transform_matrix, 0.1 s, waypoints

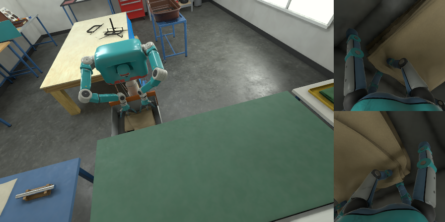R 322 -82 63, 23 1 -97, -96 -14 -23, 4, tips 0 0 120, 79 0 121, 0 18 121, -76 0 121. L 309 113 64, 22 0 -98, 97 14 22, 5, tips 0 1 121, 83 0 119, 0 -17 121, -75 0 122. Base. Camera 1363 239 1190, -65 4 -76, 20 97 -12
right matrix: 0.140 -0.964 0.226 0.322 -0.990 -0.141 0.011 -0.082 0.021 -0.226 -0.974 0.063; gripper: 0.004; thumb: 0.000 0.000 0.120; index: 0.079 0.000 0.121; middle: 0.000 0.018 0.121; ring: -0.076 0.000 0.121
left matrix: -0.133 0.967 0.219 0.309 0.991 0.136 -0.002 0.113 -0.032 0.217 -0.976 0.064; gripper: 0.005; thumb: 0.000 0.001 0.121; index: 0.083 0.000 0.119; middle: 0.000 -0.017 0.121; ring: -0.075 0.000 0.122
base: 0.000 0.000 0.000

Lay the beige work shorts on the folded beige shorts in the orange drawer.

right matrix: 0.140 -0.964 0.226 0.318 -0.990 -0.142 0.009 -0.082 0.024 -0.225 -0.974 0.060; gripper: 0.000; thumb: 0.000 0.012 0.113; middle: 0.000 0.000 0.111; ring: -0.075 0.000 0.122
left matrix: -0.132 0.967 0.217 0.304 0.990 0.137 -0.008 0.113 -0.038 0.214 -0.976 0.062; gripper: 0.000; thumb: 0.000 -0.010 0.114; index: 0.084 0.000 0.118; middle: 0.000 -0.001 0.112
base: 0.000 0.000 -0.001
